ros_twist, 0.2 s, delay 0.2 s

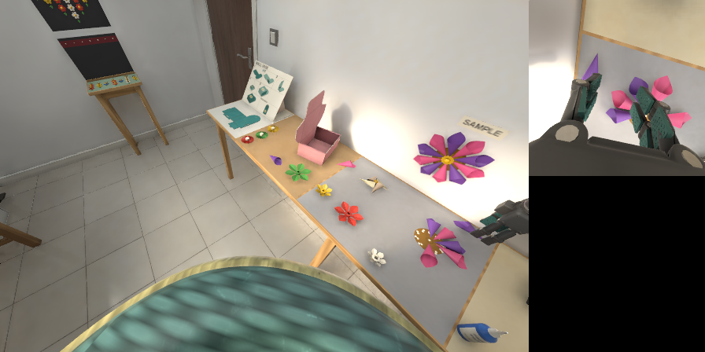R 561 -647 884, 11 -8 -99, -75 65 -14, 60. Base. Camera 126 18 1449, 65 16 -75, 25 -97 0

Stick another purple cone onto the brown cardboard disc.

twist: {linear: {x: 0.116, y: -0.013, z: -0.073}, angular: {x: -0.04, y: -0.04, z: 0.04}}
gripper: {position: 0.060}
cmd_vel: {linear: {x: 0.000, y: 0.000}, angular: {z: 0.00}}
